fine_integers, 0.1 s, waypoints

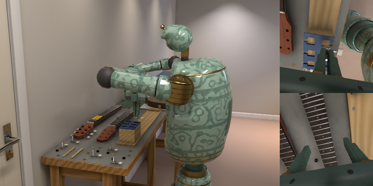R 469 -475 101, -1 0 -100, -100 3 1, 76. L 323 -49 146, 1 1 -100, -100 8 -1, 6. Base. Camera -90 1447 606, 25 -94 -22, -97 -26 1
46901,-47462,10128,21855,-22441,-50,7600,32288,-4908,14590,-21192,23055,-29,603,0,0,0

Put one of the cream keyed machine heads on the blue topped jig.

46994,-47409,10209,21855,-22441,-50,7600,32247,-5148,13664,-21283,23051,-145,29,35,-13,3
